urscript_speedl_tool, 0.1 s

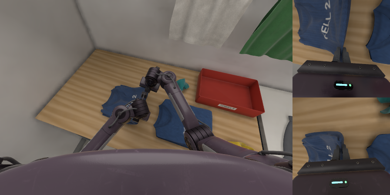R 8 628 445, -13 96 26, 93 20 -30, 8. L -51 628 264, -13 96 26, 93 21 -30, 8. Base. Head 0 58. Camera 747, 0 85 53, 100 0 0

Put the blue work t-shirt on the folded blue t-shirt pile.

speedl(in_tool([0.021, -0.024, -0.114, 0.00, 0.00, 0.00]), a=5) # right
rq_move(242) # right
speedl(in_tool([0.021, -0.024, -0.116, 0.00, 0.00, 0.00]), a=5) # left
rq_move(238) # left
set_base([0.000, 0.000, 0.00])
set_head([0.00, 0.00])
